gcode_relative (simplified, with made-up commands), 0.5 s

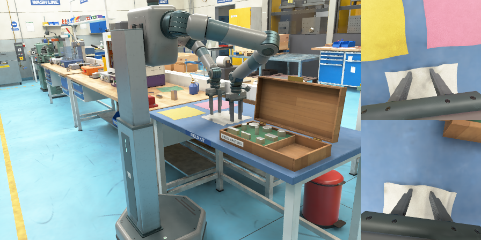R 467 -194 19, 0 0 -100, -100 -1 0, 53. L 470 8 18, 0 0 -100, 100 0 0, 56. Base. Camera -724 -1501 566, 50 82 -30, 85 -53 -5

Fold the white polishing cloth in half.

T2 G91 G1 X-0.2 Y0.0 Z-0.4 A0.1 B0.1 C0.0 S52.6
